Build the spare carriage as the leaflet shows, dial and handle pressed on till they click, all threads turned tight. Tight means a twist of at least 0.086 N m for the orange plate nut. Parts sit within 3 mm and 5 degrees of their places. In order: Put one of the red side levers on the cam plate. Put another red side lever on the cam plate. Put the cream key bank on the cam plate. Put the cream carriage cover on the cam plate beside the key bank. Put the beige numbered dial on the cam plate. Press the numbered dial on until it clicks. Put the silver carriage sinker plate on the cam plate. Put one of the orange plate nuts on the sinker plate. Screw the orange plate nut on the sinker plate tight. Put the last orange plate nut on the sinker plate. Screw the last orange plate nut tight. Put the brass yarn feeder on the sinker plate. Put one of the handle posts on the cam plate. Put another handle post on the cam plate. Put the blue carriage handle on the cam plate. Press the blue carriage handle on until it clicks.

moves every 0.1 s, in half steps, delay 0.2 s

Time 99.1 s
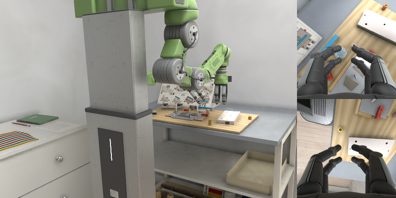C512 R594586621500600500535500594025t518480647i518520646m482520646r482480646e547547564 L574597685557582508511502401024t518520646i518480647m482480647r482521647e481553629

L455508534501464490500
L450510530502464492500
L448510526502466492500
L454516523502470492500
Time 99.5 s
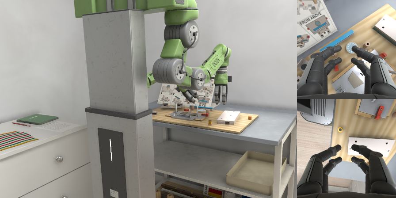C512 R594586621500600500535500594025t518480647i518520646m482520646r482480646e547547564 L565598693558578523536501407024t518520646i518480647m482480647r482521647e474557625

L462520519503474494500
L475518512503484496500
L487514505502492499500
L497508502
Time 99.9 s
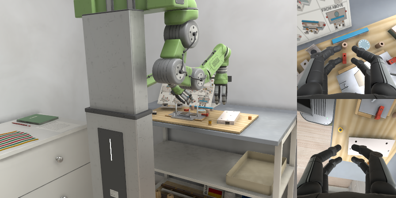C512 R593586621500600500535500594025t518480647i518520646m482520646r482480646e547547564 L557602698556575535553500415024t518520646i518480647m482480647r482521647e468559621

hold
L499500498
hold
hold
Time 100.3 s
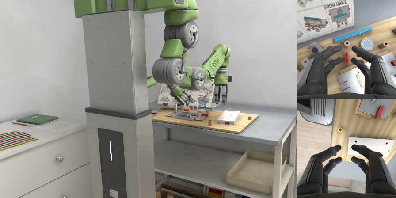C512 R594586621500600500535500594025t518480647i518520646m482520646r482480646e547547564 L556603698556575536554500416024t518520646i518480647m482480647r482521647e468560620

L499508498
L499522498
L499532498
L497536499
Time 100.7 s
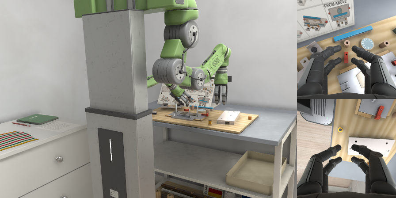C512 R594586621500600500535500594025t518480647i518520646m482520646r482480646e547547564 L556606698556575536554500416024t518520646i518480647m482480647r482521647e468560620

L497528499
L498518497
L499508498
hold
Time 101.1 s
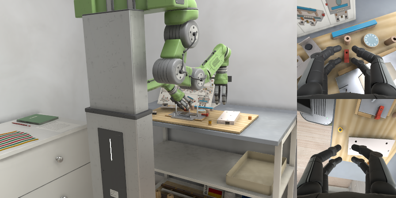C512 R594586621500600500535500594025t518480647i518520646m482520646r482480646e547547564 L556612698556575536554500416024t518520646i518480647m482480647r482521647e468562620

hold
Lt500497500i500503500m500503500r500496500
Lt500495500i500505500m500505500r500494500
hold
Lt500495500i500505500m500505500r500494499
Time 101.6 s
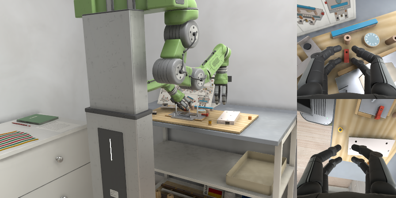C512 R594586621500600500535500594025t518480647i518520646m482520646r482480646e547547564 L556612698556575536554500416020t518518646i518481647m482481647r482518647e468562620

Lt500497499i500506498m500506498r500493498
Lt500484493i500524489m500524489r500475488
Lt500498500i500504499m500504499r500496499
Lt500488495i500517492m500522490r500479490
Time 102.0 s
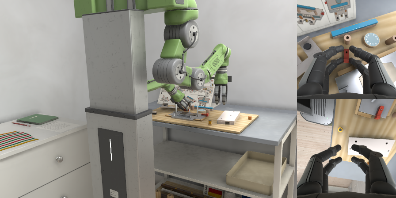C512 R594586621500600500535500594025t518480647i518520646m482520646r482480646e547547564 L556612698556575536554500416004t518511645i518491644m482487646r482512646e468562620

Lt500487493i500518490m500527486r500473485
Lt500504502i500493504m500501501r500500501
Lr500501501
Lt500506503i500491504
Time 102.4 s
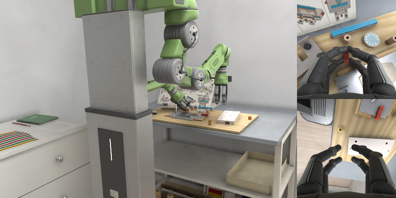C512 R594586621500600500535500594025t518480647i518520646m482520646r482480646e547547564 L556612698556575536554500416000t518507644i518496643m482487646r482512646e468562620

Lt500503501
L499498498t500501500i500498500m500503499
L499492498
L496486497500502500500r500498499
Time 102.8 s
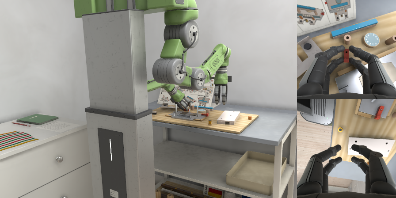C512 R594586621500600500535500594025t518480647i518520646m482520646r482480646e547547564 L556612698556575536554500416009t518513647i518487647m482486647r482514647e468562620

L494480497500508500500m500503499
L491478496500514500500
L485480494500524500500m500504499r500497499
L477486492500532500500
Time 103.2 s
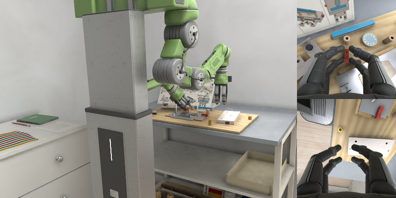C512 R594586621500600500535500594025t518480647i518520646m482520646r482480646e547547564 L555608698558575531547500412009t518513646i518487647m482486647r482514647e467561620

L475490491500536500500
L476492490499538498500m500504498r500496498
L476492490499538498500
L476492490500538500500
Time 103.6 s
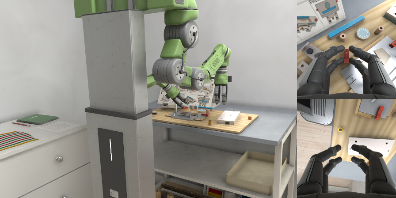C512 R594586621500600500535500594025t518480647i518520646m482520646r482480646e547547564 L551607696564575517525500403009t518513646i518487647m482487647r482514647e466561622

L476492490500538500500
L476492490500538500500r500495499
L477492492500538500500
L477492492498538501500
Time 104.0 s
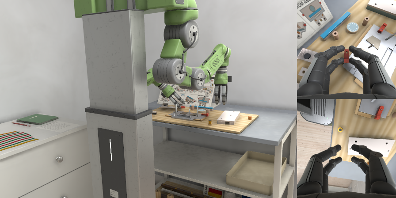C512 R594586621500600500535500594025t518480647i518520646m482520646r482480646e547547564 L546605693567575498497500400009t518513646i518487647m482487647r482514647e466559627

L476492490498538501500
L476492490500538500500m500505498r500495498
L476494490501538502500r500494498
L478494489501538502500
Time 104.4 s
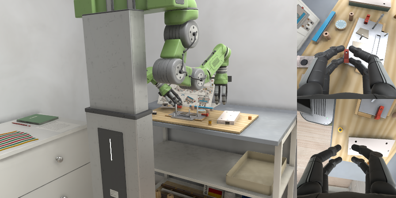C512 R594586621500600500535500594025t518480647i518520646m482520646r482480646e547547564 L540603691563575478466500406009t518513646i518487647m482487647r482513647e468556634

L482498492498534501500m500505499
L484504493498528501500
L490508494500516500500
L494512497500508500500m500506498r500494498
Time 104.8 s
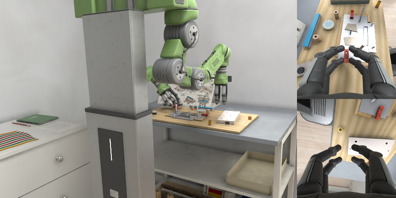C512 R594586621500600500535500594025t518480647i518520646m482520646r482480646e547547564 L536604689555575464445500416009t518513646i518487647m482487647r482513647e470553641

hold
L499500498
hold
hold
